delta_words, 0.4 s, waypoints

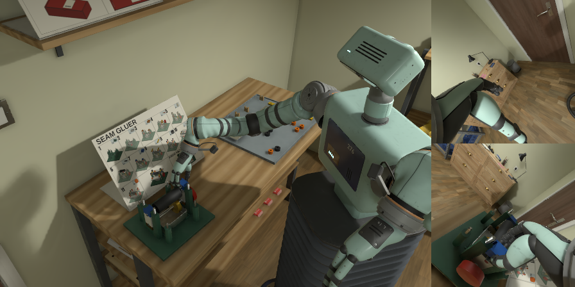R -118 847 877, -1 100 -1, -66 -1 -75, 20, tips 13 22 105, 17 54 105, 4 55 105. L 221 517 327, 0 100 0, 84 0 55, 81, tips 13 10 103, 18 -89 104, 3 -90 105. Base. Camera 992, 0 61 79, 100 0 0

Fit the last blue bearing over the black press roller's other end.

R down 3 tipaway 0 close 15t501519494i500488496m500493497 L right 0 B500500500
